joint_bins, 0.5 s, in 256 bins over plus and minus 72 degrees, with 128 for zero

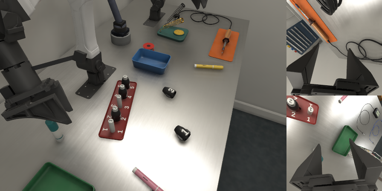R joints -87 -8 112 61 63 48, 182 -556 155, 47 -20 -86, 62 -61 48, 75. L joints -13 -34 137 39 80 32, 308 301 118, 63 -4 -77, -49 75 -45, 75. Camera 462 -732 528, -28 61 -74, 90 43 1

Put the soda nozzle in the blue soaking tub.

134 128 130 135 120 57 227 128 128 128 128 128 128 255
